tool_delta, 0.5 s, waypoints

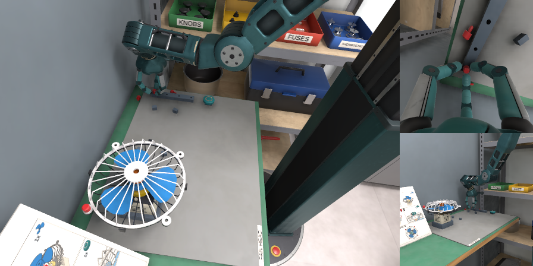R -123 544 636, 0 100 0, -26 0 -97, 22, tips 0 -20 152, 15 9 152, -17 10 153. Base. Camera 578, 6 77 63, 100 -8 0

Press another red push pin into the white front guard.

R500500501500500500478t500510500i495497501m505498499 B500500500
